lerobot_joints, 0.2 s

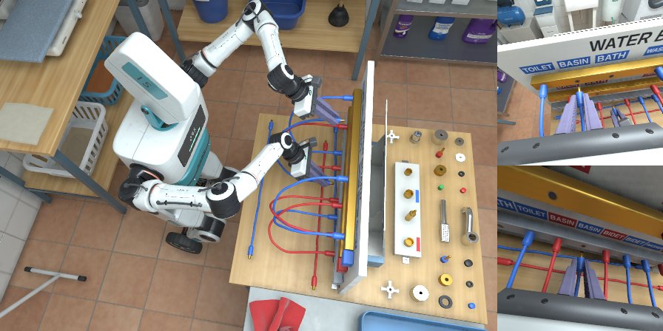R joints 108 -2 -113 81 -110 68 -101, 601 51 872, 64 -4 -76, 15 -97 18, 16. L joints 129 37 -102 101 -98 82 -109, 580 182 1088, 67 10 -74, 15 -99 0, 16. Torso joints 250. Base. Camera 607 -512 2159, -20 38 -90, 95 31 -8
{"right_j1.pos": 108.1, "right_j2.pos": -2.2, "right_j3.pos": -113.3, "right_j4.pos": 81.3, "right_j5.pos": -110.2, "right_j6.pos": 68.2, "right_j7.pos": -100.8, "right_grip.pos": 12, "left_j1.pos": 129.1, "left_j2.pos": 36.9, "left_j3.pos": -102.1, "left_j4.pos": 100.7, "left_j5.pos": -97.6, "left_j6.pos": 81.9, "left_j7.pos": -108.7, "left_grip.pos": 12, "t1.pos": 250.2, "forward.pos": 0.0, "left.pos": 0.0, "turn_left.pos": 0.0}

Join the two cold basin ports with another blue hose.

{"right_j1.pos": 107.9, "right_j2.pos": -2.2, "right_j3.pos": -113.5, "right_j4.pos": 81.1, "right_j5.pos": -110.4, "right_j6.pos": 68.1, "right_j7.pos": -100.8, "right_grip.pos": 0, "left_j1.pos": 129.0, "left_j2.pos": 36.6, "left_j3.pos": -102.3, "left_j4.pos": 100.6, "left_j5.pos": -97.9, "left_j6.pos": 81.9, "left_j7.pos": -108.5, "left_grip.pos": 0, "t1.pos": 250.2, "forward.pos": -0.1, "left.pos": 0.0, "turn_left.pos": 0.0}
